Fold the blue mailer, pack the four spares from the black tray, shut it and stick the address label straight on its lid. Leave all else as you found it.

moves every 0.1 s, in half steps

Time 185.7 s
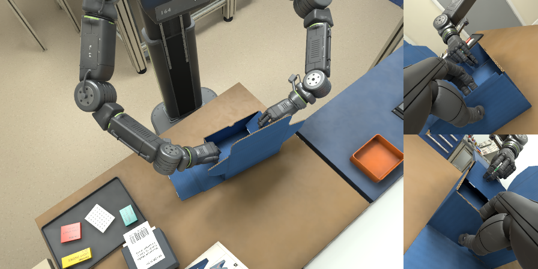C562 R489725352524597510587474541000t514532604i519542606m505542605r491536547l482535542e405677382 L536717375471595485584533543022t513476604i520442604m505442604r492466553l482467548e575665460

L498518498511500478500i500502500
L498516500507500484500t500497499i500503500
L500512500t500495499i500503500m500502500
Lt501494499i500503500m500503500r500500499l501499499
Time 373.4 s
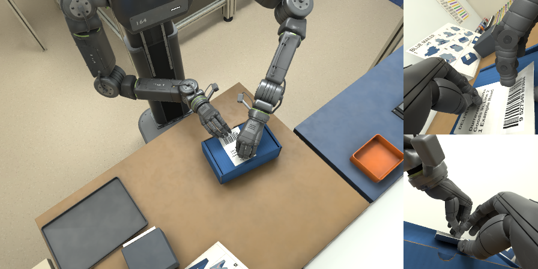C562 R502708366562548438503419441015t512524605i517551605m504551605r490554602l477555592e400707421 L512712348481591463544541580000t512453599i517465602m504458604r489458602l477456592e557662449

R423470489504494510500t503500499 L498502500t503487493i499507495m500507497
R423466477509490520500t502502499e419486477 L496496504t501495499i500502497m499505499
R433462469511486528500t500504499e426480455 L489496520t499503502i502497500m498502500
R444462464513484533500e433472431 L483500535t500508504i502496502m500501500
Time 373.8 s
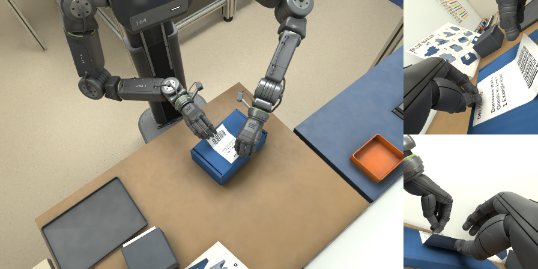C562 R490704363560557444515423437015t516524604i517551605m504551605r490553602l478554592e388706419 L511712350481591464544541580000t512454601i519463602m502458606r489458602l477456592e558662449

R453464466515480535500t498504499 L483508535t499508503
R457464466516480537500t497504499 L489516524i501497502
R457466466516480537500 L494518512i501499501
R456466464516480537500t496506499
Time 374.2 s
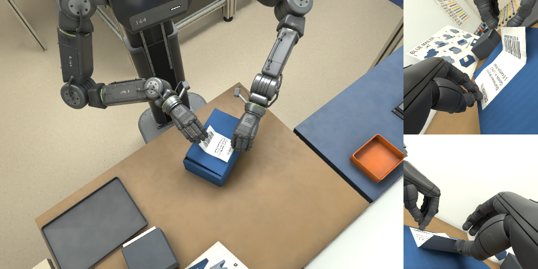C562 R483699358552573456536434434016t515522605i517551605m504551605r490553602l478554592e379699404 L509711353480591463543542580000t512455601i521457605m502458606r489458602l477456592e558664453

R456466462516480539500t496507499 L498512502
R456466462518480539500 L498504504t498506502
R458468464518480539500t500501500 L491498520
R461468466518480539500t501499501 L485500537m500501500
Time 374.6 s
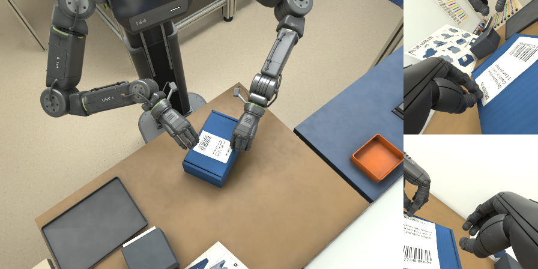C562 R476694351539587468556451434010t512529604i517551605m504551605r490553602l478554592e372687388 L508712354481591464543541580000t512457602i522457605m503458605r489458602l477456592e558665454

R461466468518480539500t501498501 L484506539
R463468470515480535500 L489514526
R471476477511486526500 L492516512500500500500
R483486487507492514500
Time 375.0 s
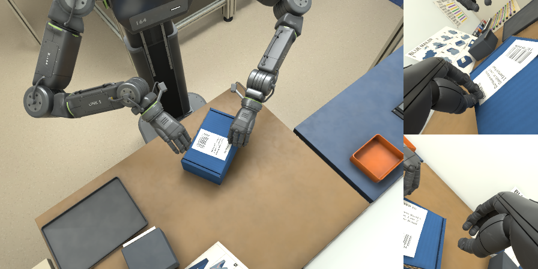C562 R470690347524595478570467437011t512527604i517551605m504551605r490553602l477554592e369675378 L507712358481591463543541580000t512457602i521457605m502459606r489458602l477456592e559667458

L496508504
L496500508m501501500
L491498520
L485500531m501501499
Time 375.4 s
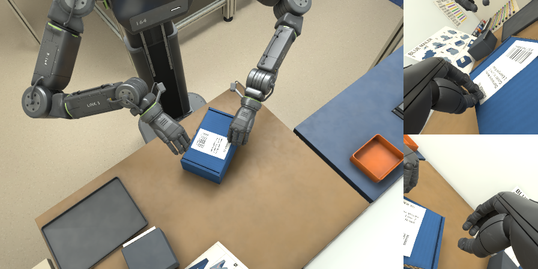C562 R469690346523595479571469437011t512527604i517551605m504551605r490553602l477554592e369674377 L506712360481591464543541580000t512457602i521458605m503458606r489458602l477456592e559667458

L485508529
L489516520
L494516510
hold
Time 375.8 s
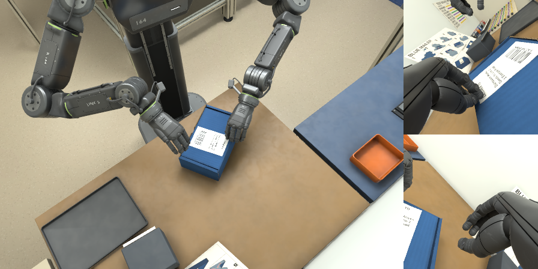C562 R469689347523595479571469437011t512527604i517551605m504551605r490553602l477554592e369674377 L505712362481591463543542580000t512457602i521457605m503458605r489458602l477456592e559669461

hold
Lt499498499i498506498m501503499
Lt501485492i496514494m501507497
Lt503479486i496517492m501509495
Lt503479486i497519491m501510495
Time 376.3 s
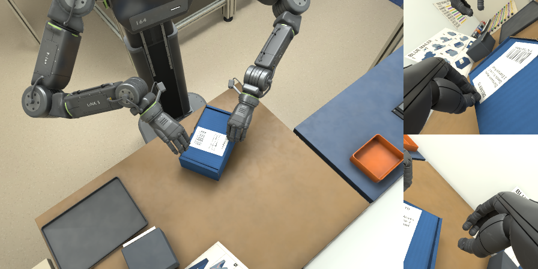C562 R469690347523595479571469437011t512527604i517551605m504551605r490553602l477554592e369674377 L505712363481591463543542580000t510456601i515458605m503457605r489458602l477456592e559669461

Lt506478485i502519490
R500500500 Li501519490
Lt506477484i500520489m501511494
R500500502 Lt506476483
Lt504483489i499516493m500509496
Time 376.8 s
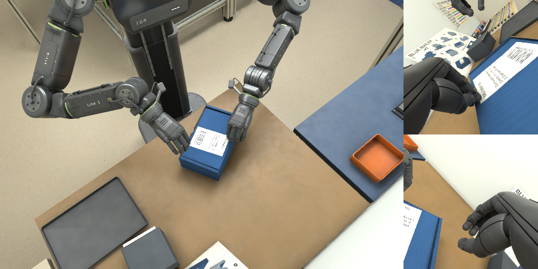C562 R469690347523595479571469437011t512527604i517551605m504551605r490553602l477554592e369674377 L505712362481591463543542580000t512454600i517458605m504458605r489458602l477456592e559669461

Lt502491494i500511496m500506497
Lt501500499i501506498m500504499
R500500500 Lt500509502i501500500m501501500
Lt499508502m501501500
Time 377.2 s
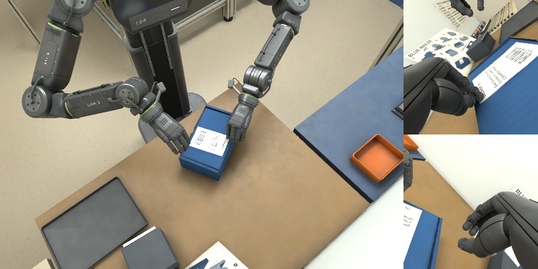C562 R469690347523595479571469437011t512527604i517551605m504551605r490553602l477554592e369674377 L505712362481591463543542580000t512457600i520460605m502458605r489458602l477456592e559669461

Lt499506501
Rt500505500i500496500m500495500r500496501l499495500 L498512502
L498508502i501500500
Rt500505500m500495500r500496500l500495500 L498504502t499505501m501502499
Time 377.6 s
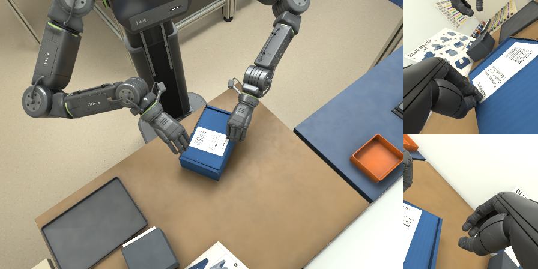C562 R469690347523595479571469437006t512530605i517549605m504548605r490550603l477551592e369674377 L505712363481591463543541580000t512458600i520459605m503457605r489458602l477456592e559669461

Rt500505500i500496500m500495500r500494500l500495500 L498500502t498505501
Rt500505500i500496500m500495500r500494500l500495500 L498492502i500499500
Ri500496500l500495500 L496484502
R514504509500496498500t500501499i500497500m500499499r500497500 L498466502
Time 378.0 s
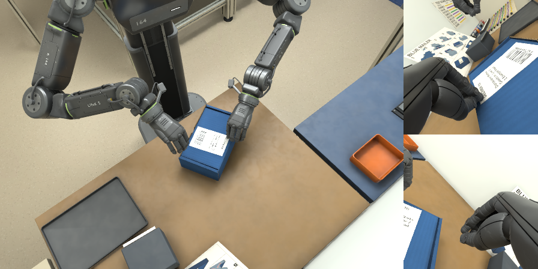C562 R469690346523595479571469437000t512535605i518545605m504543606r490544603l477545592e369674377 L505711363481591464543541580000t512460599i520461605m503459605r489458602l477456592e559669461

R543512520498490496500t501506498i500497499m500498499 L502446504500498500500i501497501m500501500
R571522529496484492500t501512496i500494498m500497499e550526498 L520436511502494500500t497504501
R587526532494480490500t502516494i499492497m500495498 L551440524504484500500i502497501
R590530536492480490500t501507498i500497499m500498499 L580450537506476500500
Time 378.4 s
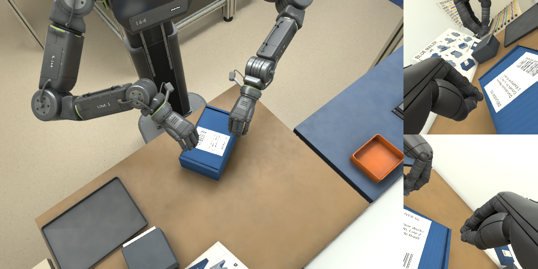C562 R479693350528594480574466443000t512538604i518544605m504542605r490543603l477544592e376677377 L508703364482592464541540582000t512460599i520460605m503459605r489458602l477456592e561665464

R586532539492480490500t501503499i499498499m500499499 L598458546506470498500
R574538537494484492500 L606464550506468498500e529454573
R560542536496488494500 L610468552506468498500
R545550532i500497499 L610470552508468498500
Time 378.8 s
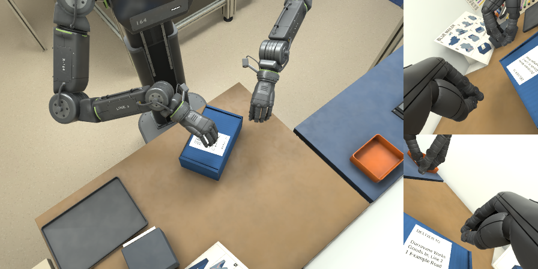C562 R492699355534592479578461451000t512537604i517545606m503542605r490543603l477544592e385683378 L525696371489593465526537589000t512460599i521460605m503459605r489458602l477456592e566658475

R533552529 L610470550508468498500
R521544523500498498500m500498500 L610468550508466498500
R509528516 L610468550508466498500
L592474542506472498500
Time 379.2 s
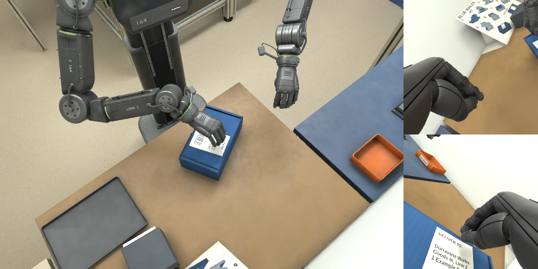C562 R497706359535592479578460453000t512537604i518545606m503542606r490543603l477544592e388687382 L544692379496595468509533594000t512460599i521460605m503459605r489458602l477456592e568650487

R498504504 L557484528504482498500
Li501497501
hold
L498498500
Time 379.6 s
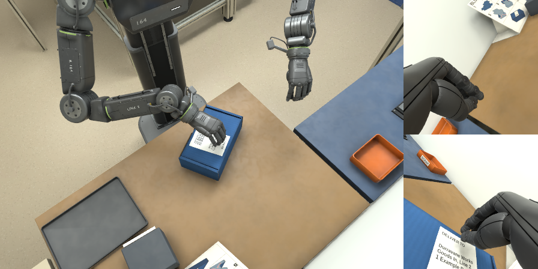C562 R497707359535591480578460453000t512537604i518545606m503542606r490543603l477544592e388688382 L552690383499595469502531595000t512460599i522458606m503460605r489458602l477456592e569647491

Li500499500
hold
Lt496503501
hold
R496498500 Li500501500
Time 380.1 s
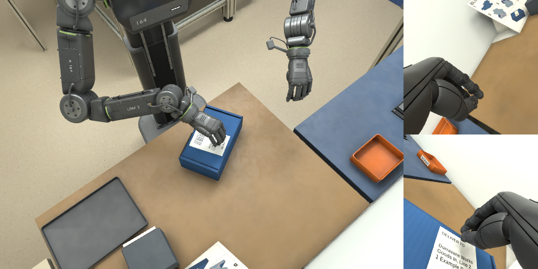C562 R497706359535591480578460453000t512537604i518545606m503542606r490543603l477544592e388688382 L552690383500595469502531595000t512461600i522457606m503460605r489458602l477456592e569647491

L496498500t495513502i500499501m500499501
Lt495510502
Li499500500
Lt498505501i499500500
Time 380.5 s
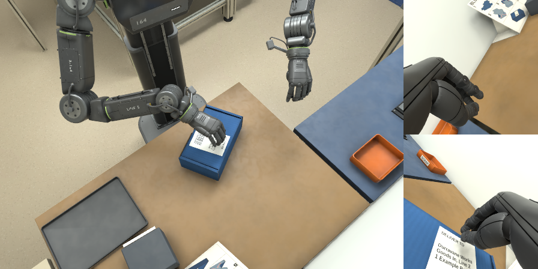C562 R497706359535591480578460453000t512537604i518545606m503542606r490543603l477544592e388688382 L551690382500595469502531595000t508470601i521457606m503459606r489458602l477456592e569647491

Lt500502501i498500500
R496502500 Lt502501501i499495501m500492500r500493500l500494500
R496514492 Lt502506501i500488501m500486500r500485501l500491500
R495526484 Lt502511501i500483501m500483500r500483500l499484500
R495536484 Lt502516501i499480500m500484500r500482500l500482500
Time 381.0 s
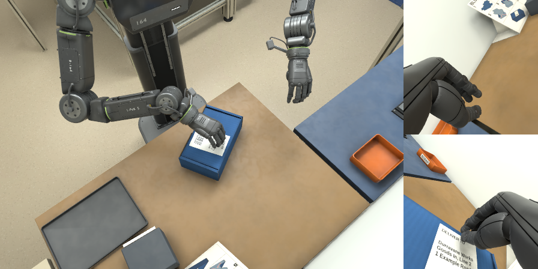C562 R496708358535591480578460453000t512537604i518545606m503542606r490543603l477544592e388688383 L551690383500595469502531595015t509476603i520449608m503447606r489446603l477447592e569647491

R498536490 Lt502514501i499483499m500486500
R498526498 Li499488498m500490500r500490499l501490500
Li499494499m500494500l500494500
Rt501506497i500494498m500497498
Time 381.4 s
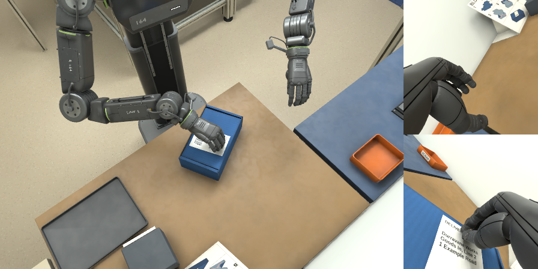C562 R496712357535591479578459453000t512540603i518546606m503543606r490543603l477544592e387688384 L551689383500595469502531595044t511489604i518432606m503433606r489432602l477432592e569647491

R500508500t502511495i499490496m500495497 Lr500499500
R498496500t502512495 Lt501500501
R494484502m501495498
R477482517
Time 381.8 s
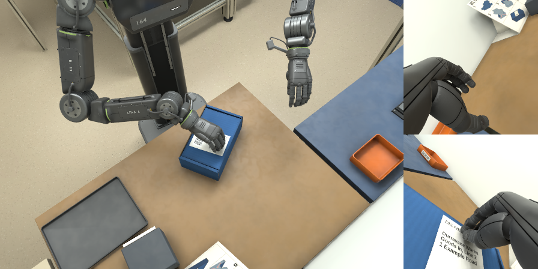C562 R496712357535591479578460453000t512540603i518545606m503542605r490543603l477544592e387688383 L551690382499595469502531595046t512490604i518432606m503432606r489431602l477430592e569647491

R461488534e462498508
R461508534
R473522521
R488524510
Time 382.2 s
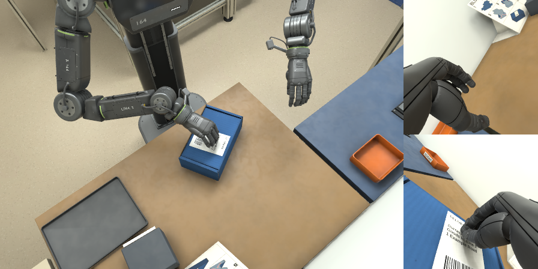C562 R491711361535591479578459453000t512540603i518545606m504542605r490543603l477544592e382689385 L551689383500595469502531595045t512490605i518432606m503432606r489431602l477430592e569647491

L498500500
hold
R498508500
R498496500
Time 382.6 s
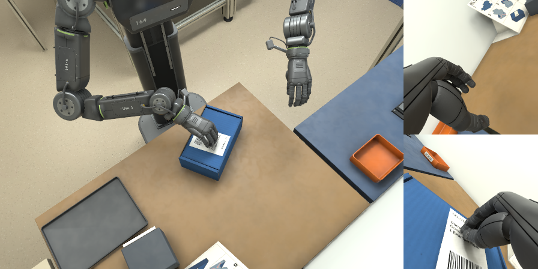C562 R491712362535591479578459453000t512541603i518545606m503543605r490543603l477544592e382689386 L551690383500595469502531595045t512490605i518432606m503432606r489431602l477430592e569647491

R492484502
R474482511
R455488522
R457508522
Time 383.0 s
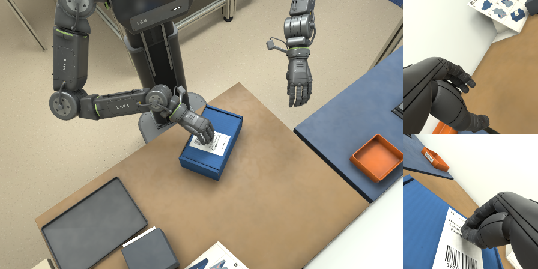C562 R487710363535591479578460453000t512541603i518545606m503542605r490543603l477544592e379688386 L551690382499595469502531595045t512490605i518432606m503432606r489431602l477430592e569647491

R471522515
R486524507
hold
hold
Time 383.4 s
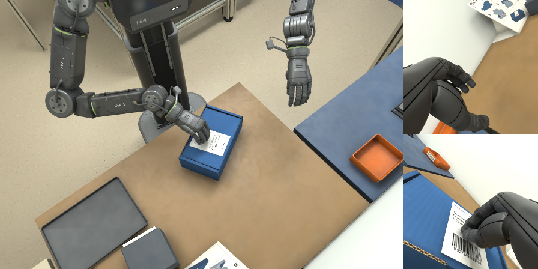C562 R484712365535591479578459453000t512541603i518546606m503543605r490543603l477544592e375688388 L551689383500595469502531595045t512490605i518432606m503432606r489431602l477430592e569647491

R498508500
R498496500
R492484502
R472482511
R455488520
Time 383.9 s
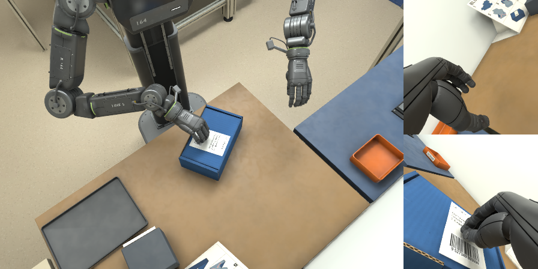C562 R483711365535591479578460453000t512541603i518546606m504542605r490543603l477544592e374688388 L551690382499595469502531595045t512490605i518432606m503432606r489431602l477430592e569647491

R457508520
R471522513
R488524504
hold
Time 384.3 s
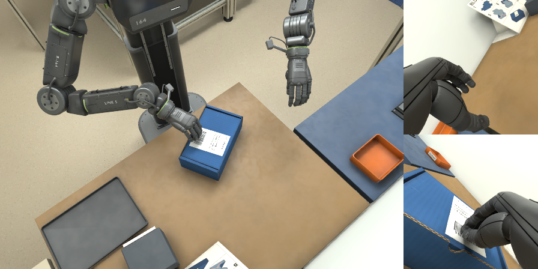C562 R478713367535591479578459453000t512541603i518546606m503542605r490543603l477544592e369687390 L551689383500595469502531595045t512490605i518432606m503432606r489431602l477430592e569647491

R498510500
hold
R498504500
R498496500e502494492
R498486500e502492488
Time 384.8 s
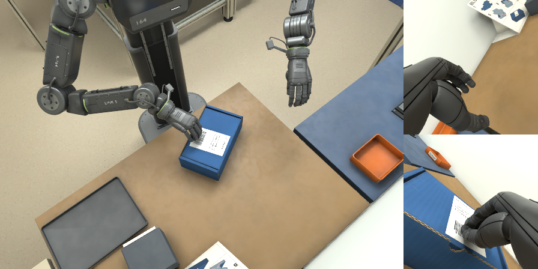C562 R478713367535591479578459453000t512541603i518546606m503543605r490543603l477544592e369687390 L551690383500595469502531595045t512490605i518432606m503432606r489431602l477430592e569647491

R498476500e501490486
R498460502e501488482
R498450502
R498458502
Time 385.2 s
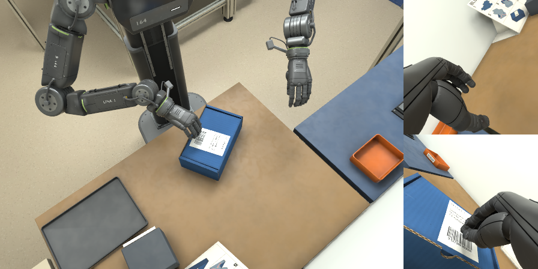C562 R478708367535591479578460453000t512541603i518546606m504542605r490543603l477544592e369685388 L551690383500595469502531595045t512490605i518432606m503432606r489431602l477430592e569647491

hold
hold
Rt502507497i499493497m500497498
Rt500499500i500497499m500499499
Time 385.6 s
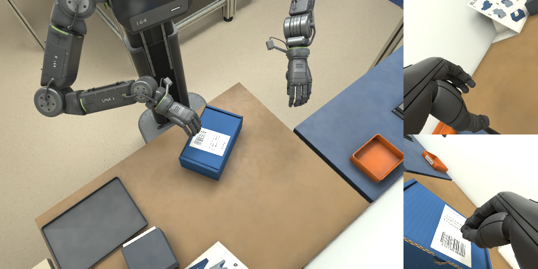C562 R478705367535591480578460453000t512541603i518546606m503542605r490543603l477544592e369684387 L551690382500595469502531595045t512490605i518432606m503432606r489431602l477430592e569647491

hold
R502506510
R509520524
R513530533m500499500
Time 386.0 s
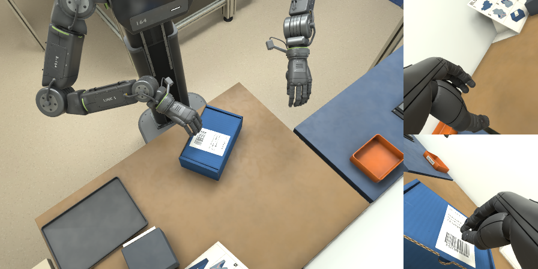C562 R479706369535591480578460453000t512538603i518545606m503542605r490543603l477544592e370685387 L551690382500595469502531595045t512490605i518432606m503432606r489431602l477430592e569647491

R511534534
R507534524
R502536512
R500530504
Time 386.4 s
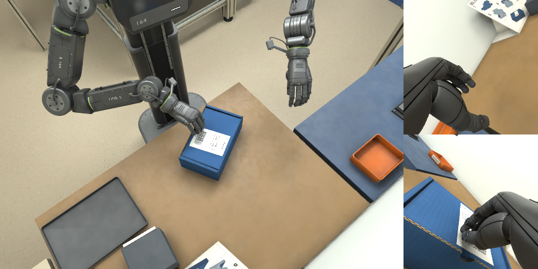C562 R480712373535591480578460453000t512538603i518545606m503542605r490543603l477544592e371689391 L551690383500595469502531595045t512490605i518432606m503432606r489431602l477430592e569647491

R498520502
R498504502t500503499i499496499m500498499
R500488500t501508496i499493497m500496498
R512478496t502510495i499491496
